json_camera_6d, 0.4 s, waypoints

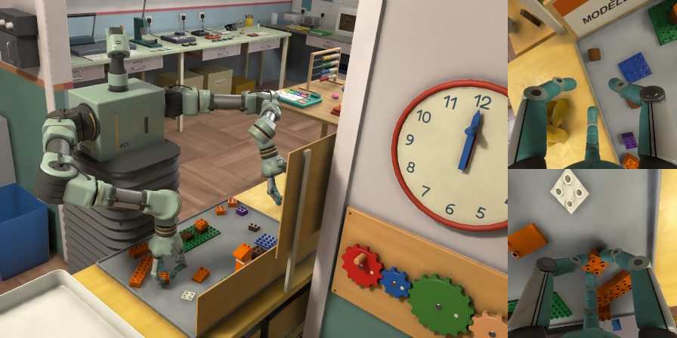R -254 307 1377, -8 90 43, -100 -5 -9, 25, tips 0 -16 143, 21 9 145, -21 9 145. L 103 98 1629, 32 93 15, -55 32 -77, 56, tips 0 36 146, 31 -18 146, -31 -18 147. Base. Camera 1723, 8 -90 -44
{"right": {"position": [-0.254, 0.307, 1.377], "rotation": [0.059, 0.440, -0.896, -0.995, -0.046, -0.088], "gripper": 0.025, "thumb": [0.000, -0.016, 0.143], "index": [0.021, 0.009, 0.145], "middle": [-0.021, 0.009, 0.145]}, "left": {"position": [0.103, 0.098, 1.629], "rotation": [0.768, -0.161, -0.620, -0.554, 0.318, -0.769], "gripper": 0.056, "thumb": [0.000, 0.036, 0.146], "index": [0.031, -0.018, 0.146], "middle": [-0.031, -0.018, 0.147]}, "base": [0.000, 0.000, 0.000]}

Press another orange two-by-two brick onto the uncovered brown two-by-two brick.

{"right": {"position": [-0.254, 0.297, 1.373], "rotation": [0.050, 0.440, -0.897, -0.995, -0.050, -0.080], "gripper": 0.010, "thumb": [0.000, -0.004, 0.137], "index": [-0.002, 0.000, 0.133], "middle": [0.001, 0.000, 0.133]}, "left": {"position": [0.103, 0.098, 1.629], "rotation": [0.768, -0.161, -0.620, -0.554, 0.317, -0.770], "gripper": 0.056, "thumb": [0.000, 0.036, 0.146], "index": [0.031, -0.018, 0.146], "middle": [-0.031, -0.018, 0.147]}, "base": [0.000, 0.000, 0.000]}
